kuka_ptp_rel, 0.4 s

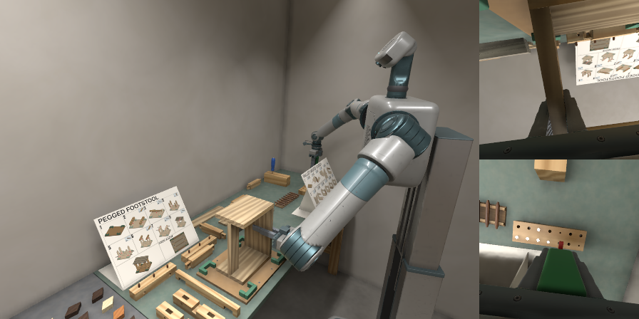R joints 68 89 -114 66 114 -48 -12, 311 -832 144, 2 0 -100, -35 -94 -1, 42. L joints 41 26 -115 98 -65 -80 -61, 534 27 150, 94 -35 1, 35 94 0, 18. Torso joints 930. Base. Camera 305 1106 823, 27 -91 -31, -96 -28 1

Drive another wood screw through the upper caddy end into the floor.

R: PTP_REL {A1 0.59, A2 0.77, A3 0.63, A4 1.18, A5 -1.54, A6 -0.69, A7 1.11}
R: GRIP(31.5)
L: PTP_REL {A1 -0.01, A2 0.05, A3 -0.02, A4 0.03, A5 -0.06, A6 -0.03, A7 0.04}
L: GRIP(0.0)
